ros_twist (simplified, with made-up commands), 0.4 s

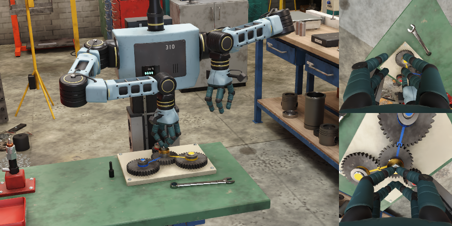R 317 -31 81, -1 0 -100, -73 -69 1, 1, tips 19 -8 128, 19 9 128, -19 4 130, -19 -5 130. L 404 139 226, 0 0 -100, 68 -73 0, 29, tips 18 23 131, 19 -23 131, -19 -23 131, -19 23 131. Base. Camera 1954 -373 796, -92 20 -34, 23 97 -4

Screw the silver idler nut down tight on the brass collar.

right_twist: {linear: {x: 0.003, y: 0.002, z: 0.000}, angular: {x: 0.00, y: 0.00, z: -0.25}}
right_gripper: {position: 0.000}
right_thumb: {thumb_x: 0.000, thumb_y: 0.000, thumb_z: 0.000}
right_index: {index_x: 0.000, index_y: 0.000, index_z: 0.000}
right_middle: {middle_x: 0.000, middle_y: 0.000, middle_z: 0.000}
right_ring: {ring_x: 0.000, ring_y: 0.000, ring_z: 0.000}
left_twist: {linear: {x: 0.000, y: 0.000, z: 0.000}, angular: {x: 0.00, y: 0.00, z: 0.00}}
left_gripper: {position: 0.029}
left_thumb: {thumb_x: 0.000, thumb_y: 0.000, thumb_z: 0.000}
left_index: {index_x: 0.000, index_y: 0.000, index_z: 0.000}
left_middle: {middle_x: 0.000, middle_y: 0.000, middle_z: 0.000}
left_ring: {ring_x: 0.000, ring_y: 0.000, ring_z: 0.000}
cmd_vel: {linear: {x: 0.000, y: 0.000}, angular: {z: 0.000}}
